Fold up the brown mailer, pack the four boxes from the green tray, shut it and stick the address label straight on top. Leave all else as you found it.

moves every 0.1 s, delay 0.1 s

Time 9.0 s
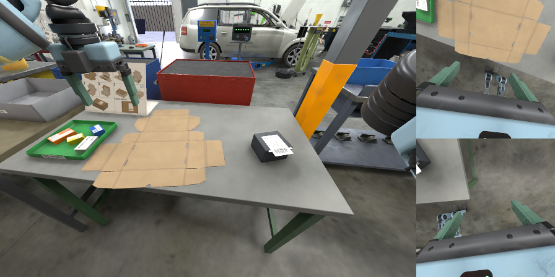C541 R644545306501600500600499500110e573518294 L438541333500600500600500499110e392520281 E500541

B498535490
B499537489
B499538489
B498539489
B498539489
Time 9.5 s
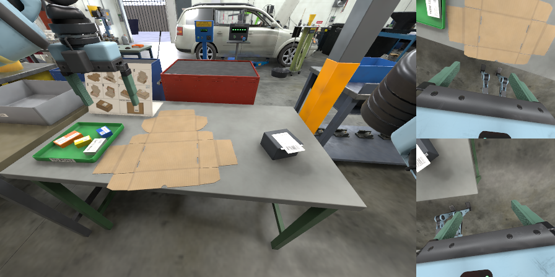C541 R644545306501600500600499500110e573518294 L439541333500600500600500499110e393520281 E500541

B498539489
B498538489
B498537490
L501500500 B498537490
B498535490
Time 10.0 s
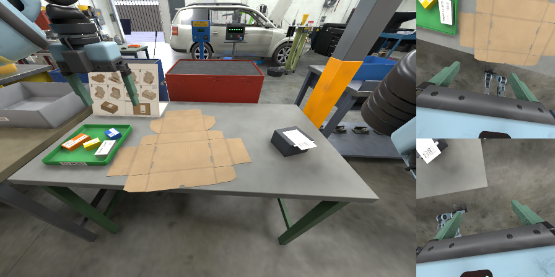C541 R644545306501600500600499500110e573518294 L439541333500600500600500499110e393520281 E500541

B499533491
B499530491
B499527492
B499525493
B499522494
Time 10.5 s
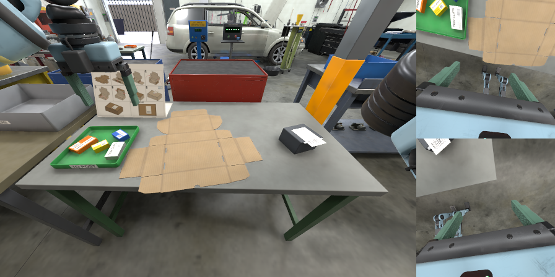C541 R644545306501600500600499500110e573518294 L439541333500600500600500499110e393520281 E500541

B499518495
B499515496
B499511497
B499507498
B500504499
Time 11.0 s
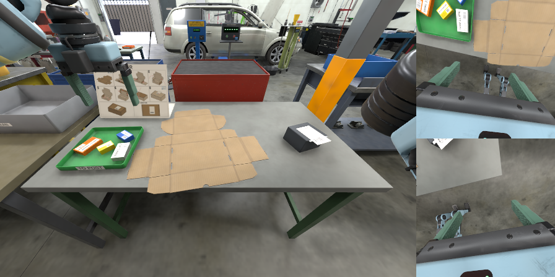C541 R644545306501600500600499500110e573518294 L439541333500600500600500499110e393520281 E500541

hold
hold
hold
hold
hold
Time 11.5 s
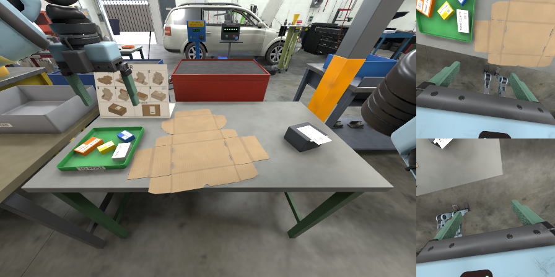C541 R644545306501600500600499500110e573518294 L439541333500600500600500499110e393520281 E500541

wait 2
R501501499
R502501498499501499500
R504502496498501498500
R507503494497501498500
R509505491496502497500
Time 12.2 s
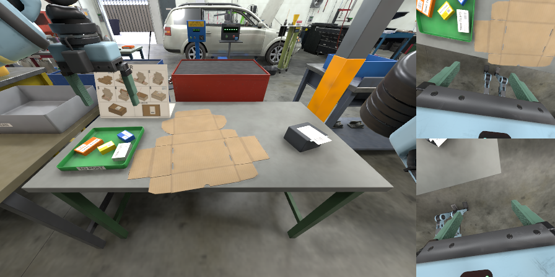C541 R646546305502600498600498500110e573518294 L439541333500600500600500499110e393520281 E500541

R511506489494503496500
R512506487493503495500e506513503
R514506485492503494500e506515503
R516506482491504494500e509519503
R517505480491505493500
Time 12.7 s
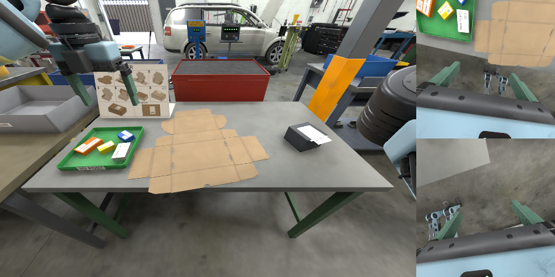C541 R652548298511598486599489495110e576524295 L439541332500600500600500499110e393520281 E500541

R518505478489505492500
R519504476488504491500
R520501474486504490500e511525501
R520499472485505490500e513527500
R519496471484505489500e513528499
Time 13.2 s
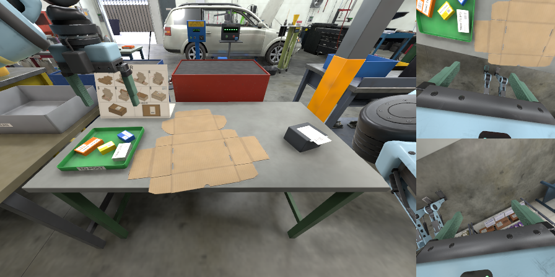C541 R662550285524590463595471491110e581535296 L439541333500600500600500500110e393520281 E500541

R518492470483505488500e513530497
R517489470481504488500e512530496
R516486471480504487500e515532494
R514482473479504486500e515534492
R512477475478504486500e515533490
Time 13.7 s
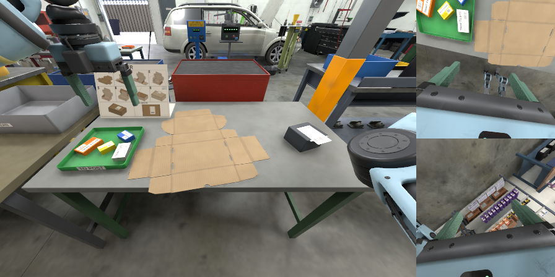C541 R671545269537565434586448497110e588551294 L439541333500600500600500499110e393520281 E500541

R509473478476503486500e515533488
R506468482475502485500e516534485
R503464488474502484500e517533483
R500459495473501484500e519533479
R497453505471498484500e521531476
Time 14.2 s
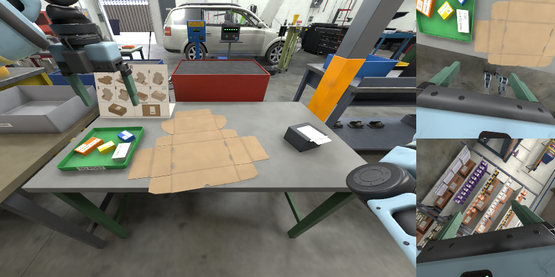C541 R675528260545518412569430521110e596569287 L439541333500600500600500499110e393520281 E500541

R493448515469495484500e522528474
R490449526470493487500e523522474
R487451535471491490500e524515475
R485456541473489492500e523508478
R482460547472489494500e522504479
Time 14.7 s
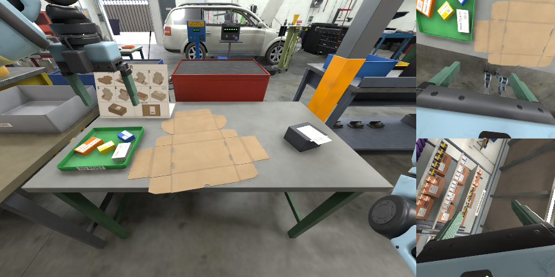C541 R669502273553460425546440565110e608581274 L439541333500600500600500499110e393520281 E500541

R479465553471490495500e522500480
R475472559469490495500e522498480
R470481565466491494500e521498480
R465491571462493493500e521497479
R458503578456497490500e521496477
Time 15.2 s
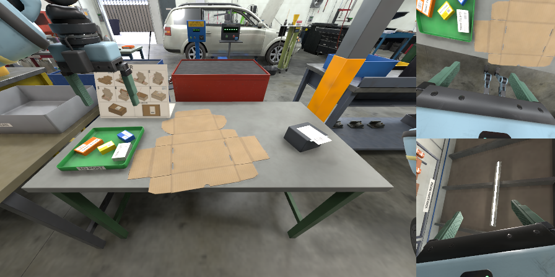C541 R656487304556423470528484595110e619581264 L439541333500600500600500499110e393520281 E500541

R451517582451501484500e521495475
R447529579450505477500e519496475
R447535567454508472500e515498477
R452536552461509470500e511500481
R455537541467509468500e509500484
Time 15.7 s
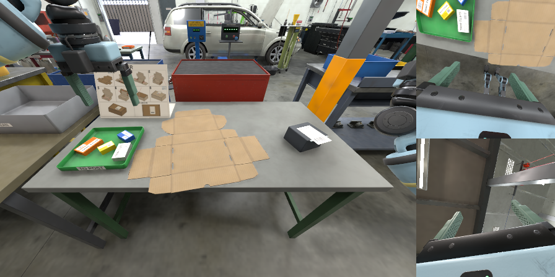C541 R629500343525413541544549575110e629580252 L439541333500600500600500499110e393520281 E500541

R459538533471508466500e507501486
R462539527475507465500e505501487
R465541522478506465500e504500490
R467544519479504466500e504500491
R468547516480502467500
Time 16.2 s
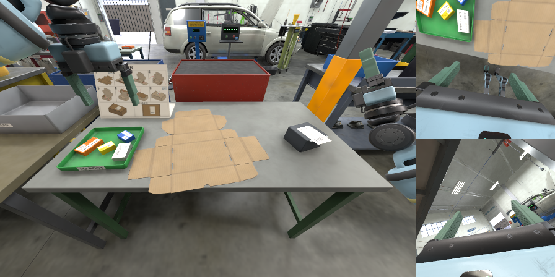C541 R608523359486440578582537543110e632581245 L439541333500600500600500499110e393520281 E500541

R469548512481500468500
R468548508481497471500e502498498
R467546505481494474500e501496502
R465543502481491478500e501493506
R462541499480489482500
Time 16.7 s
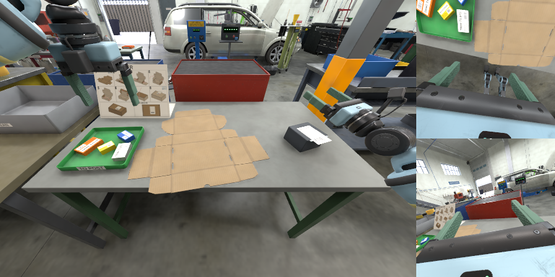C541 R591548364460485591591503541110e633580243 L439541333500600500600500499110e393520281 E500541

R459538496479488485500
R459532492478488488500e499485517
R462527489477489491500e500482517
R469523487478492492500e499482517
R474521485480493492500e499483515
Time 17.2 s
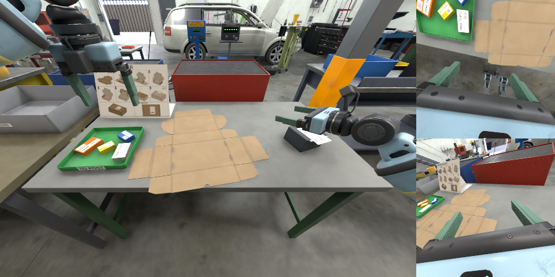C541 R570566361444530577581502558110e633573250 L439541333500600500600500499110e393520281 E500541

R479519483481495491500e499483514
R485518482482496491500e499482513
R490516482483497491500e498483512
R495515482483499490500e498483511
R498514482485500489500e498483510
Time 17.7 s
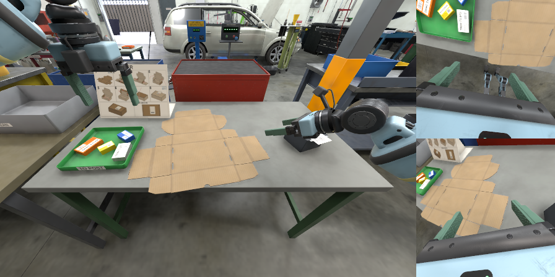C541 R562576352447562557578509562110e632564258 L439541333500600500600500499110e393520281 E500541

R501512483486501489500e499484508
R505510483487501490500e499484507
R507509483487502490500e499485506
R509507484488503489500e499484506
R510505485490503490500e499486505
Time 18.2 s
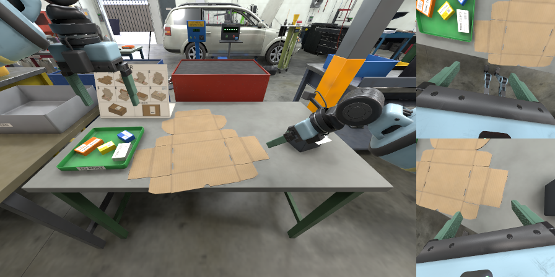C541 R564582342463584540582509557110e631556262 L439541333500600500600500499110e393520281 E500541

R511504486491503490500e499488504
R511503487492503491500e499488503
R511502488492503491500e499489503
R512502488493503492500e500490501
R511501490494503493500e500491501
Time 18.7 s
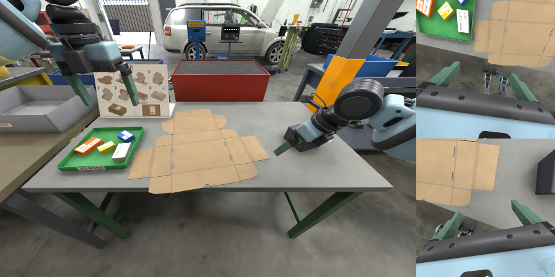C541 R570583335481594528586503551110e631549264 L439541333500600500600500499110e393520281 E500541

R510500491495503493500e500492501
R509499492496503494500e498493503
R507498494496503495500e499494502
R506499494497502496500e500495500
R505499496498501497500e500496500
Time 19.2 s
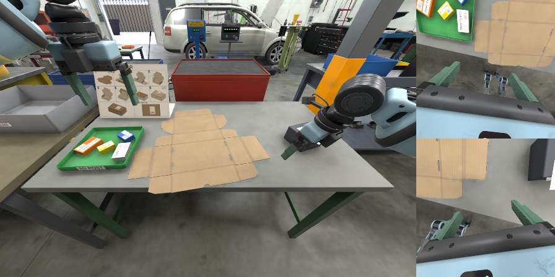C541 R575583331492598520589497546110e631544264 L439541332500600500600500499110e393520281 E500541

R504500497498501498500
R502501498
R501499499500500499500
hold
R500500500
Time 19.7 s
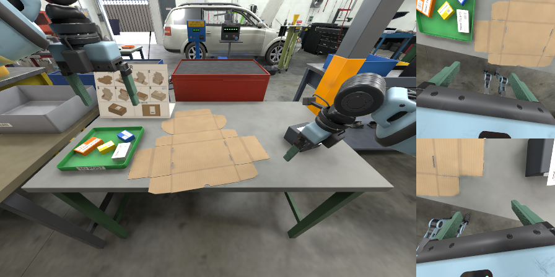C541 R576583329496598519589495546110e631543264 L439541333500600500600500499110e393520281 E500541

hold
R499501500500500500460 L501501500500500500485
R487504495504493496460 L513515505502499500500e502496500
R471508489509484491460 L527533510504497500500e506493502
R461511485512479488460 L535543513506496501500e510502507
R460512485512478488462 L536545513506495500500e514512513
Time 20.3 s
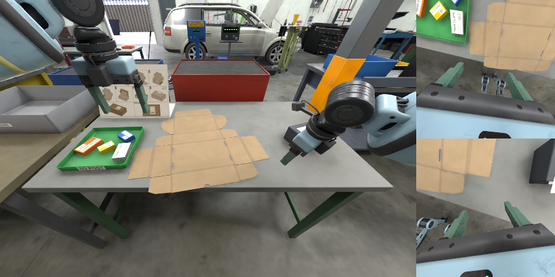C541 R568585326501596527580483558075e630544266 L446550335499600504600501502095e394519282 E500541

R461512485512478488500 L537546513506495500500e518517516
R460512484512477488500 L537545514506496500500e519518515
R460512484511477488500 L537545513506496500500
R461511485512478488500 L536544513507496500500
R460512484512478488500 L537545513507496501500
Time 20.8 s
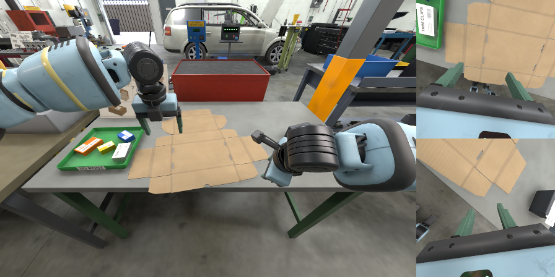C541 R547591318506587549543453577044e621546276 L466574342498599515599501511095e404527289 E500541

R461512484512478488500e467505524 L536544514506496500500
R464516483511480489500e467506522 L534545510505496500500
R467521482510482490500 L530546506505496500500
R480528481506487494500 L521544497504498500500
R493533481503494497500 L511543488502499500500
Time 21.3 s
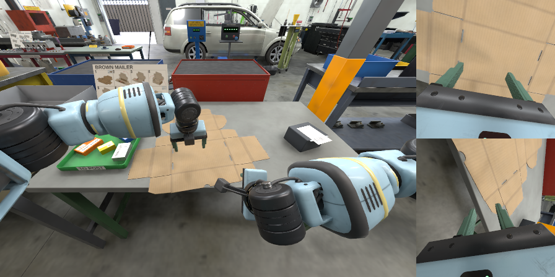C541 R527601309501574567503433574044e604551288 L484599348495597524598500518095e419538296 E500541

R500524487 L504536488
R500510494 L501528495
L500520499
L500515500
L500511500
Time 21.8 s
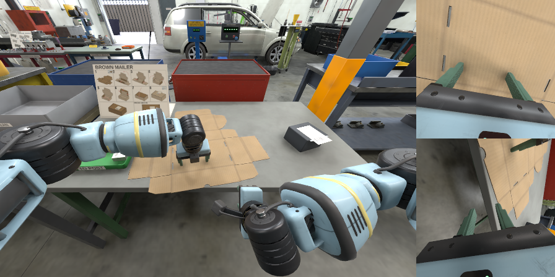C541 R527609304500573569500431573044e600558288 L486613344495597526598500519095e421548296 E500541

hold
hold
hold
hold
R501501503
hold
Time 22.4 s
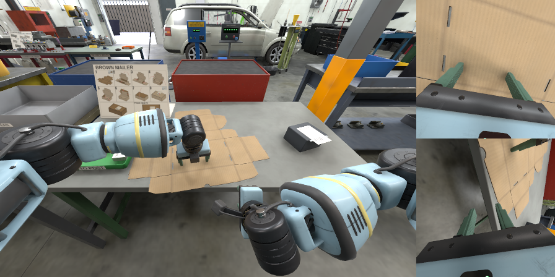C541 R527609305500573568500432573044e600558289 L486613344495596526598500519095e421548297 E500541

hold
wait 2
L501511499499501500500
L506511492499506500500
L513511483499511500500e501501500
L518511477499514500500
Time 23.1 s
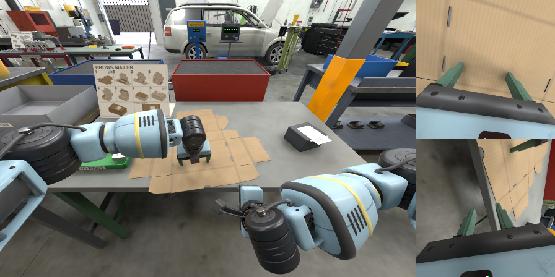C541 R527609305500573568500432573044e601558288 L487613343496596527599500514095e421548296 E500541

L517511478499514500500
L510511485498509500500
L504511493498504500500
L501511496
hold
R500501503
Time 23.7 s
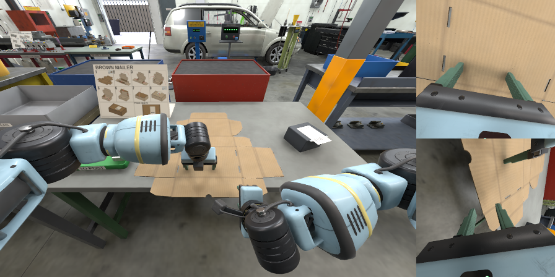C541 R527609305500573568500432573044e601558288 L492614337500596528600500500095e421548297 E500541

R500507510504500500500
R500514517508500500500
R500517521506500500500
R500514522503500500500e500501500
R500503516500500500500
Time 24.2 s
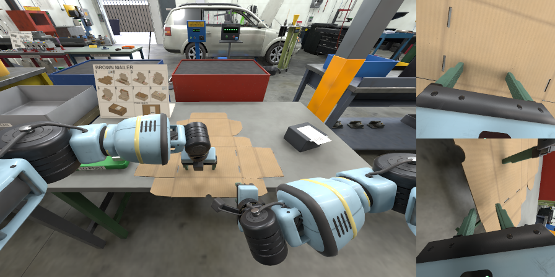C541 R527614312500567574500426567044e601561288 L492614337500596528600500500095e421548297 E500541

R500491508498500501500
R500485504496500501500
R500483504494500500500
R500483506492500500500
R500485508490500500500
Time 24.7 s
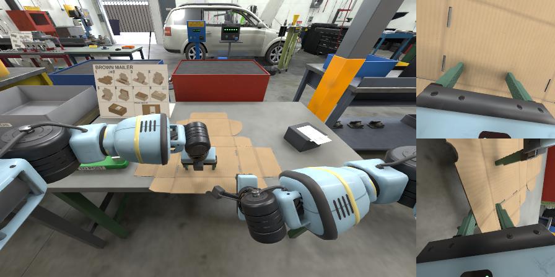C541 R527609315500573569500431573044e602556288 L492613336500596528600500500095e421548297 E500541

R500487511488500500500
R500491513486500500500
R500497516485500500500
R500504518485500501500
R500509517485500501500
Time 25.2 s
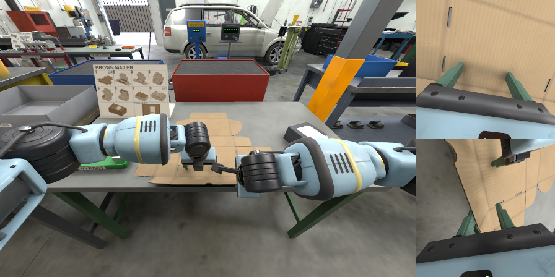C541 R527605320500588548500452588045e604549288 L492613337500596528600500500095e421548297 E500541

R500511514487501500460e495499503
R500508509492501500460e494498503
R500504505497500500461
hold
hold
